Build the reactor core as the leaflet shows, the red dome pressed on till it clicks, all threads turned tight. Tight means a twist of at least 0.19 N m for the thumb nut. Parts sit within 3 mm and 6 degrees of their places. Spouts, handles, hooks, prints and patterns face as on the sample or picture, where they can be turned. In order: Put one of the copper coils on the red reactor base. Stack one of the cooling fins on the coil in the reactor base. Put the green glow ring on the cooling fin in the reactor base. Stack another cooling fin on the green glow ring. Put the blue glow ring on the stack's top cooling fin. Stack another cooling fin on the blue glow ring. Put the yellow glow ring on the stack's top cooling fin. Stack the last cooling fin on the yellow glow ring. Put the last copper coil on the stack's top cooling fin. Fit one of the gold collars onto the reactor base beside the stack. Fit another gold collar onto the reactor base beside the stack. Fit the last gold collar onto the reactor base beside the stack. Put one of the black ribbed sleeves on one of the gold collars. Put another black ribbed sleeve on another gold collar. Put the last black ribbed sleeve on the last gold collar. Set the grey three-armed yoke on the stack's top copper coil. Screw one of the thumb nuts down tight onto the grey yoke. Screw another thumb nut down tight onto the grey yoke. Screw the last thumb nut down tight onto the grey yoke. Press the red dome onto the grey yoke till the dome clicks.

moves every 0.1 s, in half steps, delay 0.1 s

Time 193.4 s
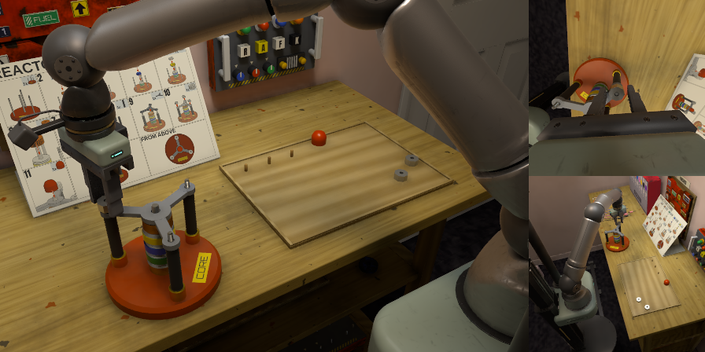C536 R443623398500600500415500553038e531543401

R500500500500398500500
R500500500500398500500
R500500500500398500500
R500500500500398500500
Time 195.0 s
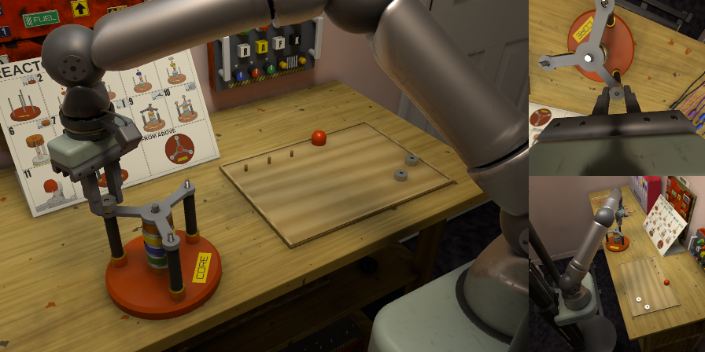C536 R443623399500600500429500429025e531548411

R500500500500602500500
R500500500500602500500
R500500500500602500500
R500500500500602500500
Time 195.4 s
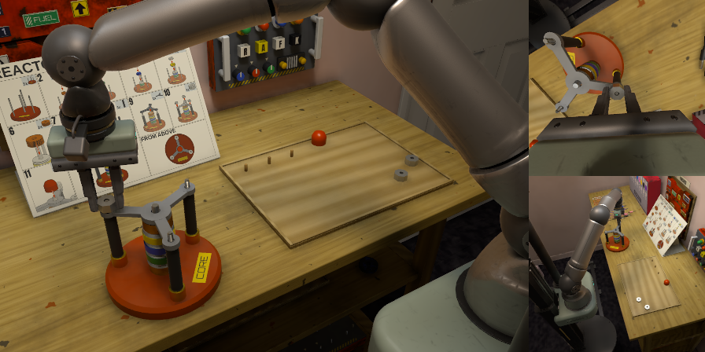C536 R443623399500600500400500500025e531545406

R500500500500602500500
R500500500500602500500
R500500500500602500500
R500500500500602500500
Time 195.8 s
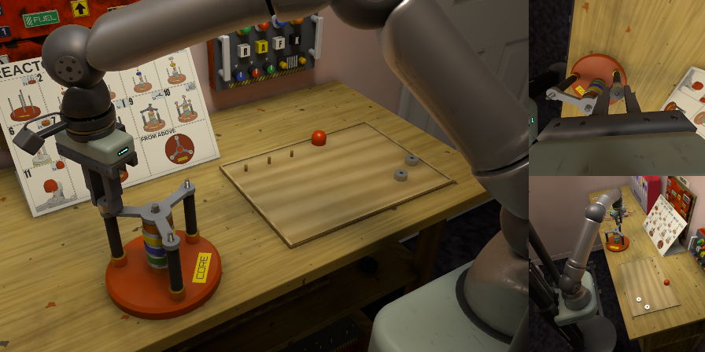C536 R443623399500600500429500571025e531543400

R500500500500602500500
R498500501500598500500
R498500501500572500500
R498500501500546500500
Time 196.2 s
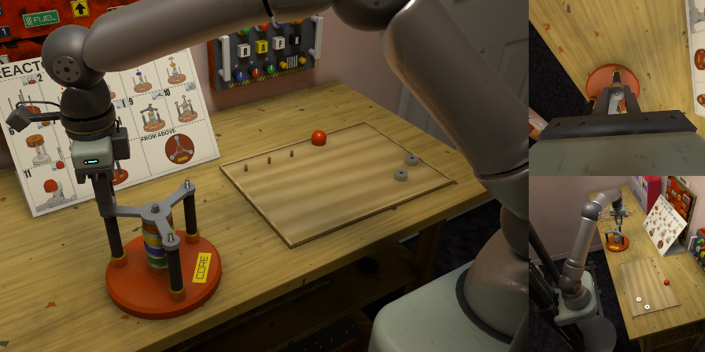C536 R443623398500600500490500600025e531542395

R498500501500536500500
R498500501500534500500
R498500501500534500500
R498500501500538500500
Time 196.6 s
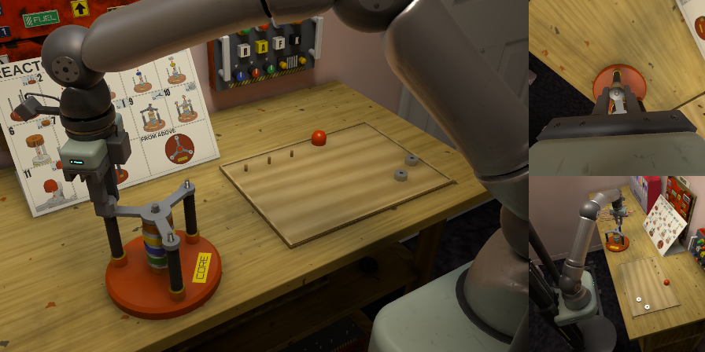C536 R443623398500600500518500598025e531541394

R498500501500562500500
R498500501500588500500
R498500501500598500500
R498500501500600500500
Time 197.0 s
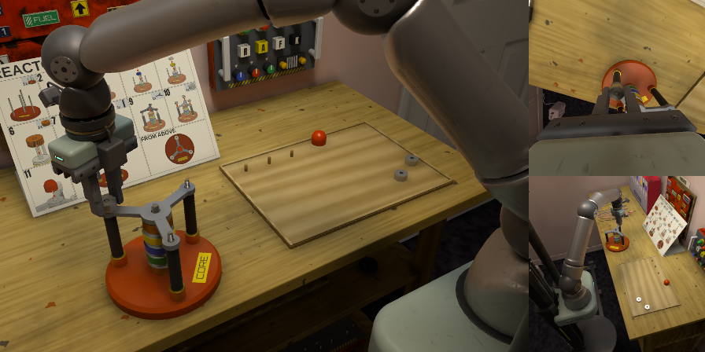C536 R443623398500600500571500571025e530541390

R498500501500602500500
R498500501500604500500
R499500503500602500500
R501500502500602500500
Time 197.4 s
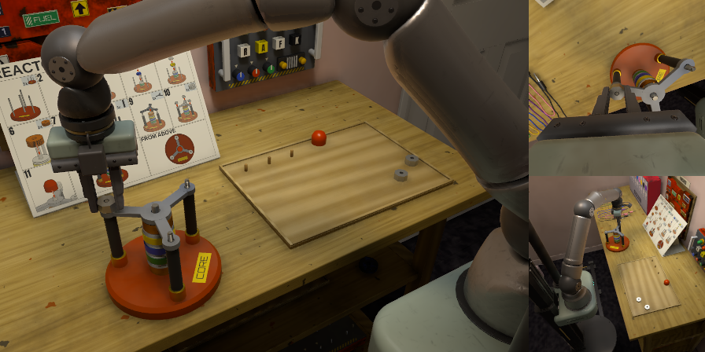C536 R443623398500600500600500500025e529541385

R501500502500602500500
R501500502500602500500
R501500502500602500500
R501500502500600500500
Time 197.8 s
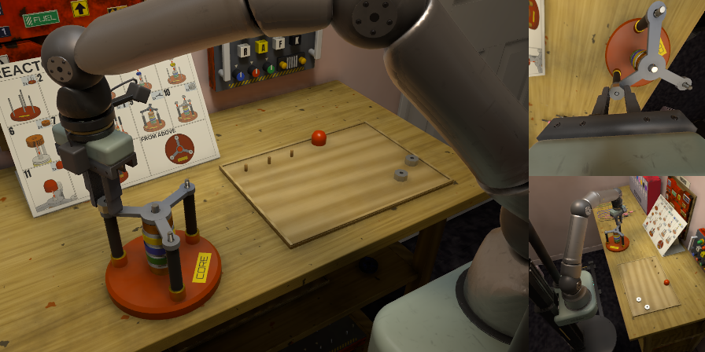C536 R443623398500600500571500430025e528541380

R501500502500590500500
R501500502500574500500
R500500500500542500500
hold
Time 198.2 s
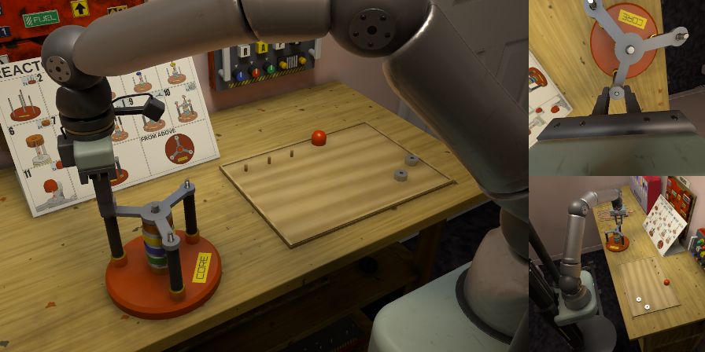C536 R443623398500600500525500403025e528542376

hold
R501500502500474500512
R501500502500444500500
R500500500500422500500
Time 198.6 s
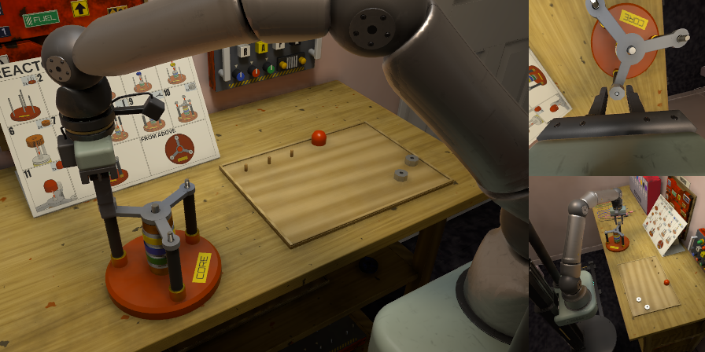C536 R443623399500600500544500410037e528541378

R499500498500406500500
R500500500500400500500
R500500500500398500500
R500500500500398500500
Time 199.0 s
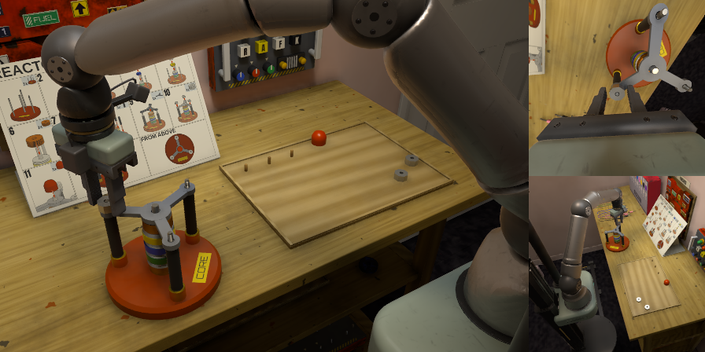C536 R443623399500600500593500464037e529541382

R500500500500398500500
R500500500500398500500
R500500500500398500500
R500500500500398500500
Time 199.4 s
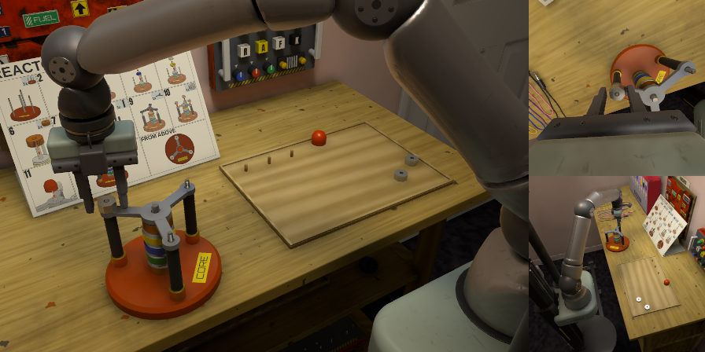C536 R443623399500600500591500540037e530541387

R500500500500398500500
R500500500500398500500
R502500499500398500500
R502500499500398500500
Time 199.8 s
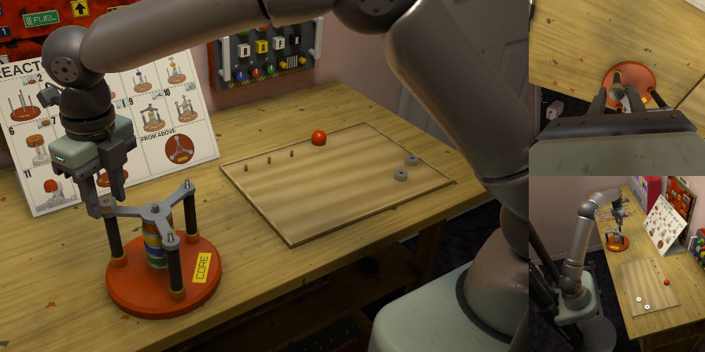C536 R443623399500600500536500593037e531541393

R500500500500398500500
R498500501500398500500
R500500500500398500500
R500502500500398500500
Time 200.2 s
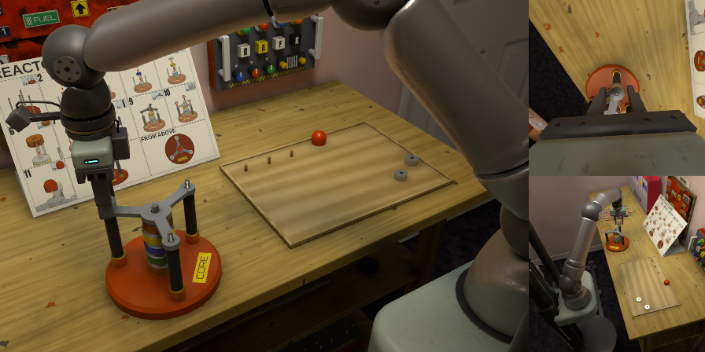C536 R443623398500600500459500591037e531542398

R500502500500398500500
R500500500502398499500
R500500500502398499500
R500500500500398500500
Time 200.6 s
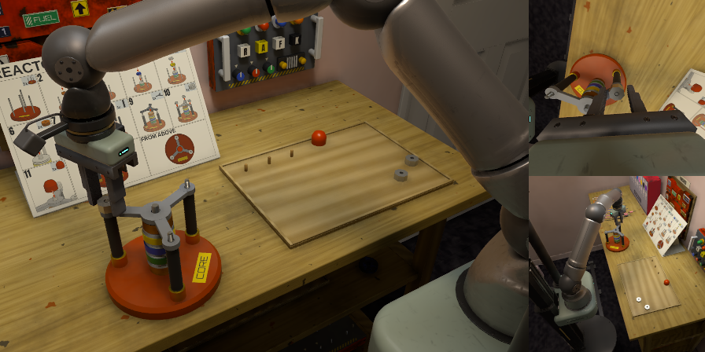C536 R443623398500600500407500536037e531544403

R500500500500398500500
R500500500500398500500
R500500500500398500500
R500500500500398500500
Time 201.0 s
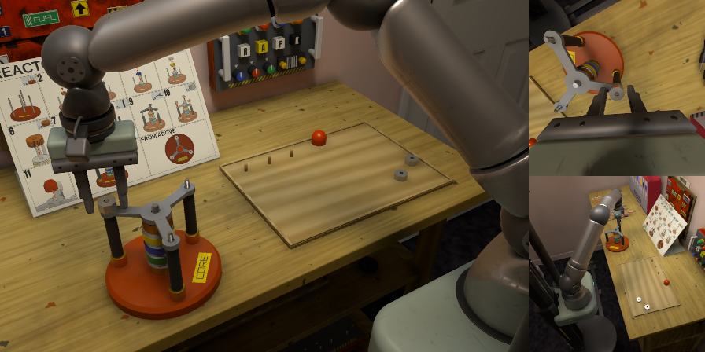C536 R443623399500600500409500459037e531546408

R500500500500400500500
R500502500500410500500
R500500500500428500500
R500498500500460500500
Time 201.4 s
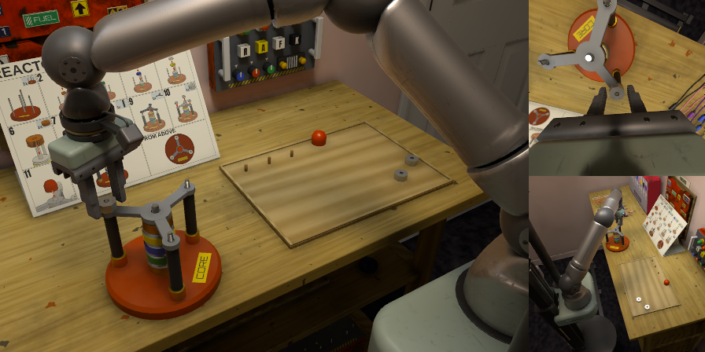C536 R443623398500600500454500411037e531549413

R500500500500486500500
hold
hold
R500500500500518500463
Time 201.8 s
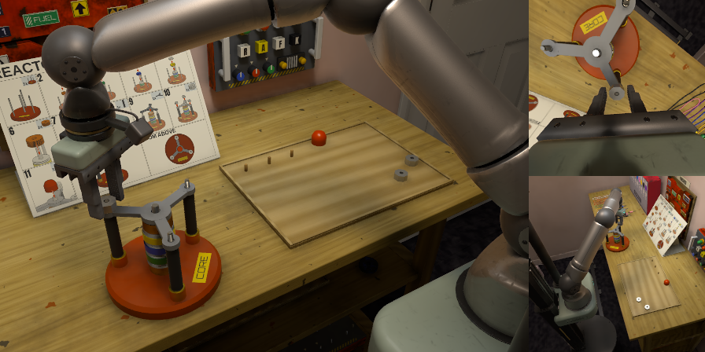C536 R443623398500600500460500408037e531549413

R500500500500536500500
R500500500500544500500
R500500500500548500500
R500500500500552500500
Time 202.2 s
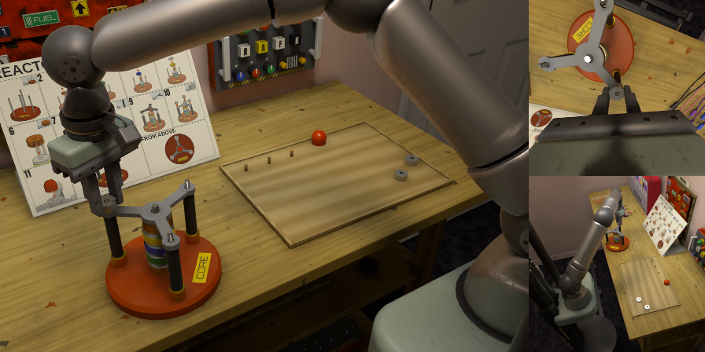C536 R443623398500600500433500425025e531547411

R500500500500556500500e500496494
R500500500500560500500
R500500500500560500500
R500500500500558500500
